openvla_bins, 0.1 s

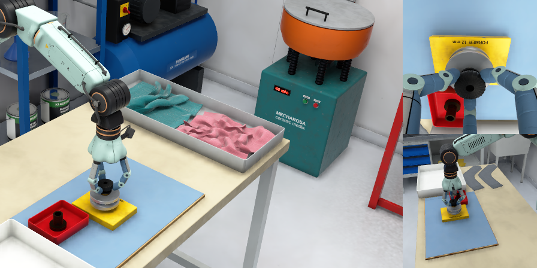R -243 128 1652, -11 85 51, 47 50 -73, 30, tips 0 -22 144, 19 12 144, -21 12 145. Camera 1078, 11 -85 -51

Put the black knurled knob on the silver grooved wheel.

128 128 128 123 166 150 28 128 128 128 128 128 128 128 128 128
